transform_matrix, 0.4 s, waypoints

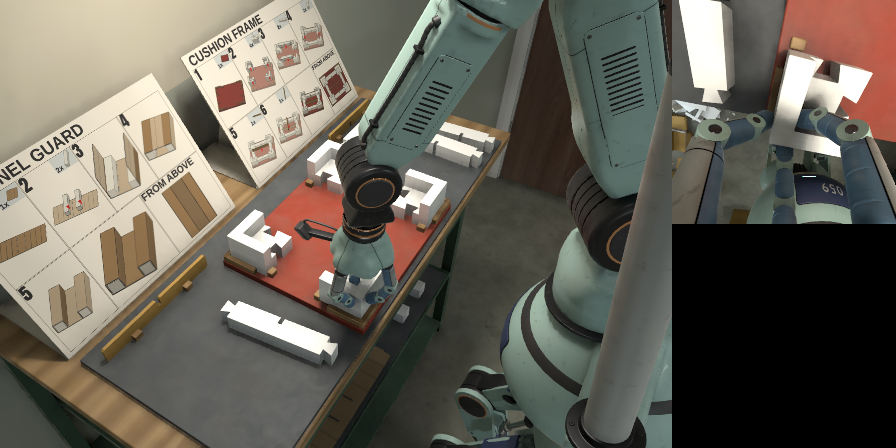R 271 158 82, 5 -1 -100, -28 -96 0, 22, tips 0 -18 147, 17 9 146, -16 10 146. Base. Camera -5 645 782, 39 -60 -70, -85 -53 -1
matrix: 0.959 -0.280 0.046 0.271 -0.280 -0.960 -0.014 0.158 0.049 0.000 -0.999 0.082; gripper: 0.022; thumb: 0.000 -0.018 0.147; index: 0.017 0.009 0.146; middle: -0.016 0.010 0.146
base: 0.000 0.000 0.000

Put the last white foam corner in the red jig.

matrix: 0.960 -0.280 0.024 0.273 -0.280 -0.960 0.013 0.156 0.020 -0.019 -1.000 0.076; gripper: 0.007; thumb: 0.000 -0.013 0.144; index: 0.010 0.005 0.143; middle: -0.010 0.006 0.144
